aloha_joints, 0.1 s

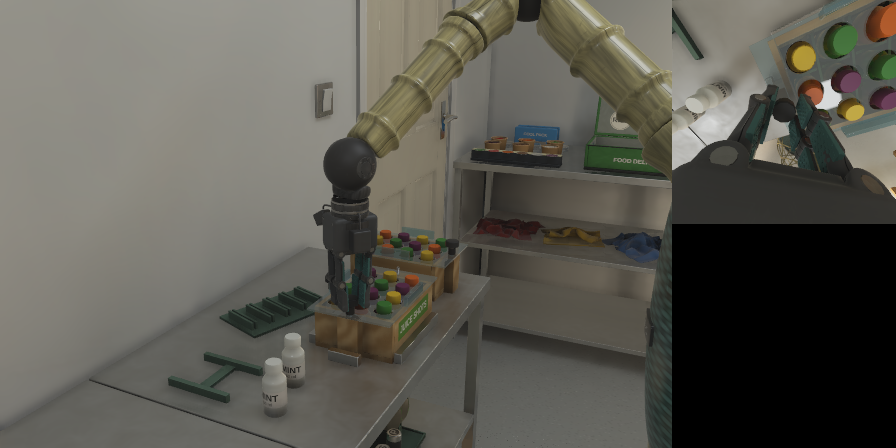R joints 136 30 35 117 -60 -53 104, 651 -146 940, 0 1 -100, -72 -69 -1, 27. Torso joints 586. Base. Camera 316 844 1399, 33 -90 -30, -94 -34 -1
[2.375, 0.522, 0.619, 2.041, -1.053, -0.921, 1.811, 0.24, 0.586, 0.000, 0.000, 0.000]

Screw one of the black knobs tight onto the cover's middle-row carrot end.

[2.422, 0.454, 0.543, 2.035, -0.964, -0.861, 2.234, 0.17, 0.586, 0.000, 0.000, 0.000]
